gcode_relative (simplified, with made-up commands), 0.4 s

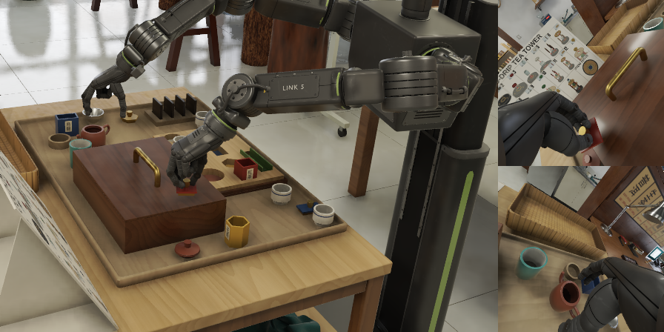R 702 -189 906, -1 0 -100, 91 -42 -1, 67, tips 13 0 104, 20 79 106, 5 79 105, -8 34 55, -18 33 50. L 618 203 929, 0 0 -100, -100 4 0, 7, tips 13 -29 104, 20 -47 105, 5 -50 105, -8 -36 48, -18 -35 44. Base. Camera 978 1397 1614, -33 -82 -46, -94 33 9

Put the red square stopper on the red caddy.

T1 G91 G1 X12.9 Y-10.2 Z-15.0 A-0.1 B-0.4 C-1.5 S66.5
T2 G91 G1 X-66.3 Y-61.4 Z0.8 A-0.3 B0.0 C7.7 S0.0
T2 M100 (little) -0.3 -0.2 -1.2
